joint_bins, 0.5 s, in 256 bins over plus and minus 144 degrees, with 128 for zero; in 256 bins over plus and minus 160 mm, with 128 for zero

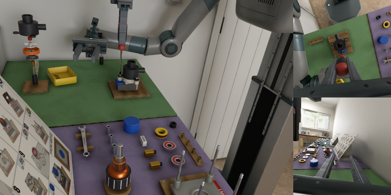R joints 22 13 7 74 99 -86 97, 654 -156 152, 26 97 0, 97 -26 0, 50. L joints 85 -7 -92 85 85 -88 -98, 518 -183 211, 0 0 -100, 16 99 0, 29. Torso joints 869. Base. Camera 734 712 484, -31 -82 -48, -95 30 10

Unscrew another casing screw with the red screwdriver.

128 128 128 128 128 128 128 100 126 128 130 129 126 126 182 3 128 128 128 128
